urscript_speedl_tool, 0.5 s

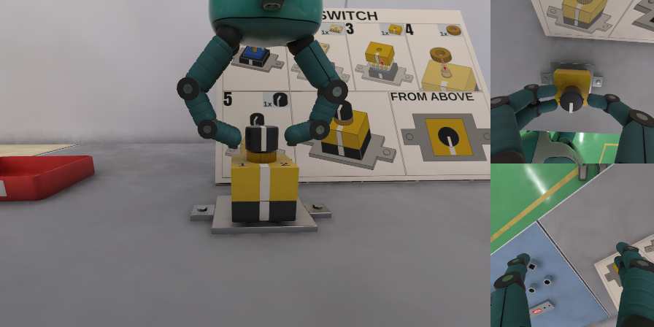R 391 -71 156, 0 100 0, -89 0 45, 126, tips 0 -75 146, 12 74 147, -12 74 147. L 16 36 212, 0 100 0, 100 0 5, 39, tips 0 29 129, 12 -27 130, -12 -27 130. Base. Camera 105, 0 24 97, 100 0 0

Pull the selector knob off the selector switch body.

speedl(in_tool([0.000, 0.000, 0.000, 0.00, 0.00, 0.00]), a=5) # right
rq_move(0) # right
set_thumb([0.000, 0.000, 0.000]) # right
set_index([0.000, 0.000, 0.000]) # right
set_middle([0.000, 0.000, 0.000]) # right
speedl(in_tool([0.000, 0.000, 0.001, 0.00, 0.00, 0.00]), a=5) # left
rq_move(204) # left
set_thumb([0.000, -0.011, 0.000]) # left
set_index([0.000, 0.016, 0.000]) # left
set_middle([0.000, 0.016, 0.000]) # left
set_base([0.000, 0.000, 0.000])
